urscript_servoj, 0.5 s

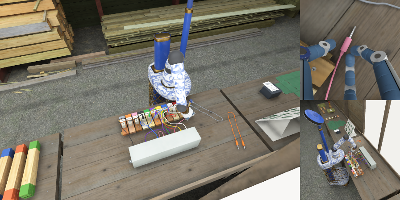R joints 24 38 14 123 29 39 -48, 391 43 40, -15 48 -86, 98 20 -6, 22, tips 0 -37 147, 8 5 147, -9 5 147. Torso joints 578. Base. Camera 962 -458 1092, -61 18 -77, 31 95 -3
servoj([0.4249, 0.6550, 0.2458, 2.1488, 0.5030, 0.6864, -0.8402])
rq_move(216)
set_thumb([0.000, -0.037, 0.147])
set_index([0.008, 0.005, 0.147])
set_middle([-0.009, 0.005, 0.147])
set_torso([0.578])
set_base([0.000, 0.000, 0.0000])

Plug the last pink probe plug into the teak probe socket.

servoj([0.4219, 0.7372, 0.2580, 2.1424, 0.5225, 0.6084, -0.8668])
rq_move(240)
set_thumb([0.000, -0.027, 0.147])
set_index([0.004, 0.002, 0.147])
set_middle([-0.004, 0.002, 0.147])
set_base([0.000, 0.000, -0.0002])
